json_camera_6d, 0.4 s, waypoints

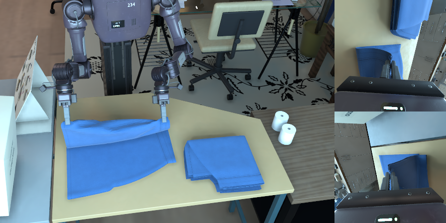R -413 42 1604, 6 99 15, -16 -14 98, 4. L -15 37 1762, 7 99 8, 16 7 -99, 5. Base. Camera 1363, 5 -72 -69
{"right": {"position": [-0.413, 0.042, 1.604], "rotation": [-0.986, 0.080, -0.148, -0.158, -0.141, 0.977], "gripper": 0.004}, "left": {"position": [-0.015, 0.037, 1.762], "rotation": [0.984, -0.086, 0.153, 0.159, 0.066, -0.985], "gripper": 0.005}, "base": [0.000, 0.000, 0.000]}

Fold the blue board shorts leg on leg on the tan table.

{"right": {"position": [-0.421, 0.025, 1.625], "rotation": [-0.986, 0.079, -0.146, -0.157, -0.144, 0.977], "gripper": 0.000}, "left": {"position": [-0.023, 0.019, 1.783], "rotation": [0.985, -0.087, 0.151, 0.157, 0.069, -0.985], "gripper": 0.007}, "base": [0.029, -0.004, -0.001]}
